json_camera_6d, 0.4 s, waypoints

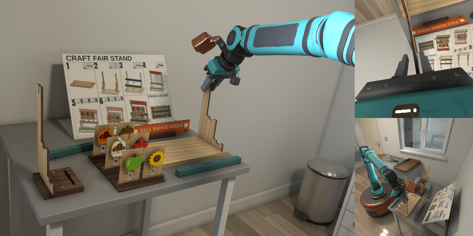R 110 -109 1251, -42 57 70, -82 9 -56, 30. Camera 518, 13 -93 -33
{"arm": {"position": [0.110, -0.109, 1.251], "rotation": [0.389, 0.814, -0.432, -0.821, 0.093, -0.563], "gripper": 0.030}}

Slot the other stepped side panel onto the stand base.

{"arm": {"position": [0.125, -0.183, 1.202], "rotation": [0.389, 0.814, -0.432, -0.821, 0.093, -0.563], "gripper": 0.030}}
